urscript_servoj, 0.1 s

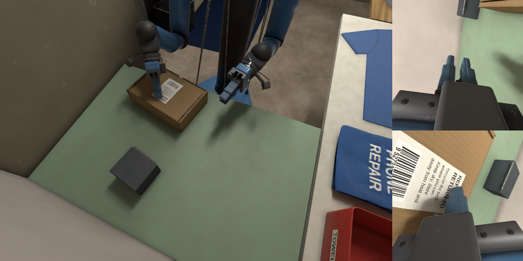R joints -6 8 128 19 -97 -110, 535 -94 95, 55 39 -74, 60 43 67, 0. L joints -2 -21 143 17 -45 -104, 483 157 150, 95 -24 -21, -20 5 -98, 13. Torso joints 548. Base. Camera 897 267 702, -41 -23 -88, -44 90 -2
servoj([-0.1064, 0.1377, 2.2333, 0.3340, -1.6935, -1.9248]) # right
rq_move(255) # right
servoj([-0.0322, -0.3741, 2.5002, 0.2909, -0.7931, -1.8192]) # left
rq_move(219) # left
set_torso([0.548])
set_base([0.000, 0.000, 0.0000])

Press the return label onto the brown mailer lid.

servoj([-0.1115, 0.1420, 2.2450, 0.3309, -1.7138, -1.9137]) # right
rq_move(253) # right
servoj([-0.0334, -0.3748, 2.5013, 0.2891, -0.7930, -1.8176]) # left
